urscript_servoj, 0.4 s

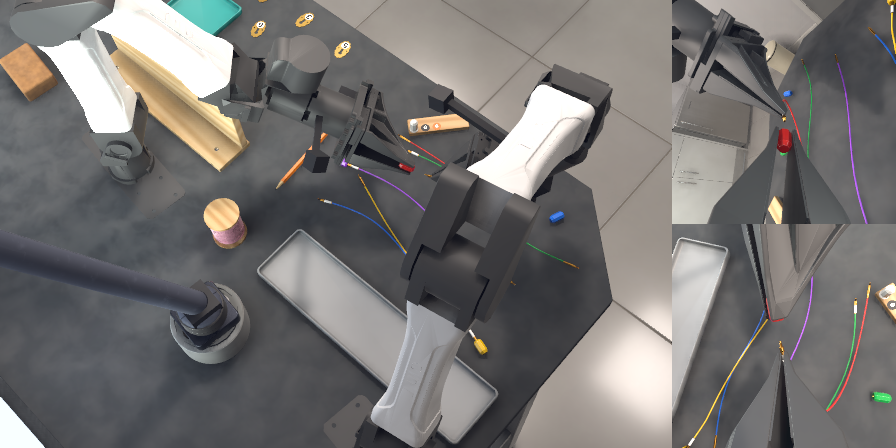R joints 17 27 84 81 57 70, 342 -79 118, -33 46 -82, 83 56 -2, 2. L joints 42 -1 148 -36 75 108, 317 -39 124, 51 -79 -36, -51 6 -86, 11. Camera -44 -473 1073, 22 40 -89, 77 -64 -9
servoj([0.3023, 0.4746, 1.4739, 1.4060, 0.9985, 1.2230]) # right
rq_move(249) # right
servoj([0.7248, -0.0127, 2.5812, -0.6211, 1.3150, 1.8830]) # left
rq_move(219) # left

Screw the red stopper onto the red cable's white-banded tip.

rq_move(255) # right
servoj([0.7374, 0.0149, 2.5632, -0.6305, 1.3260, 1.8871]) # left
rq_move(228) # left
